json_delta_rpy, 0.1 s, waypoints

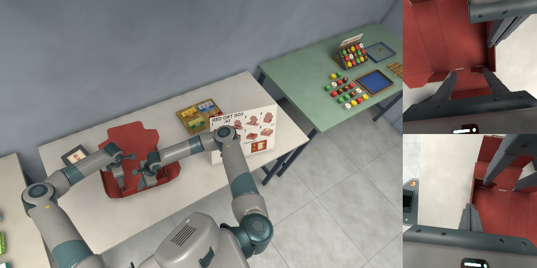R 557 27 59, 0 34 -94, 100 -2 0, 2. L 636 109 83, -1 0 -100, -100 0 1, 80. Base. Camera -23 122 1438, 47 -32 -83, -40 -91 12

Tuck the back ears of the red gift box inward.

{"right": {"position": {"x": 2.9, "y": 1.4, "z": -5.9}, "rotation": {"roll": 0.0, "pitch": -0.1, "yaw": -0.3}, "grip": 0.00}, "left": {"position": {"x": 77.2, "y": 3.8, "z": 24.2}, "rotation": {"roll": -0.4, "pitch": -0.1, "yaw": 0.4}}, "base": {"forward": -0.1, "left": 0.7, "turn_left": 0.0}}
